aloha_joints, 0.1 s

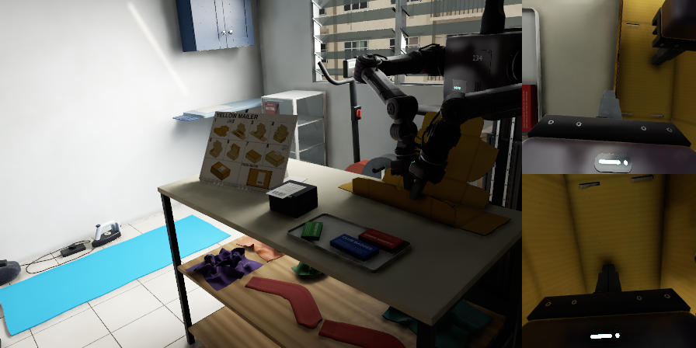R joints 92 7 -112 93 -60 4 70, 405 65 816, -4 15 -99, 96 27 0, 0. L joints 88 59 -101 105 -58 6 62, 487 186 868, 11 -36 -93, -96 -27 -1, 0. Torso joints 701. Base. Camera 1218 1077 1337, -27 -91 -32, -94 32 -9
[1.542, 1.024, -1.765, 1.828, -1.017, 0.110, 1.080, 0.00, 1.599, 0.114, -1.954, 1.615, -1.040, 0.062, 1.225, 0.00, 0.701, 0.000, 0.000, 0.000]

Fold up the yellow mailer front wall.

[1.529, 1.023, -1.774, 1.724, -1.015, 0.155, 0.988, 0.00, 1.579, 0.110, -1.968, 1.597, -1.020, 0.052, 1.213, 0.05, 0.700, 0.000, 0.000, 0.000]
